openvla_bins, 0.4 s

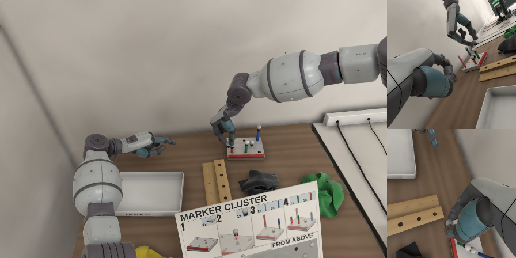R 137 47 1098, 31 84 44, -68 -13 72, 2, tips 21 42 153, 24 76 155, 9 55 79. L -146 100 1122, 47 45 76, -70 71 2, 0, tips 44 -96 117, 40 -136 150, 8 -50 80. Base. Camera 931, -6 -74 -66

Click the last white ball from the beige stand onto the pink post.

137 99 156 127 129 127 0 128 128 128 128 128 128 128 128 128 128 128 128 128 128 128 0 128 128 128 128 128 128 128 128 128 128 128 128
